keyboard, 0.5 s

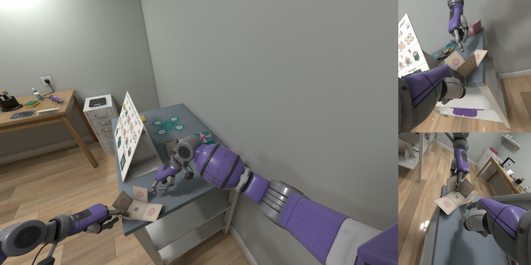R -113 521 331, 11 99 1, -99 11 1, 0, tips 33 78 95, 29 110 121, 5 40 64, -10 38 59. L -320 574 208, 11 99 4, -54 9 -84, 0, tips 33 -78 94, 29 -110 122, 6 -41 64, -10 -38 59. Base. Camera 576, 0 60 80, 100 0 0

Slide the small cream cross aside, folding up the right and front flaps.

R> d36 f17 s80 e3 L> index 0 -1 -1
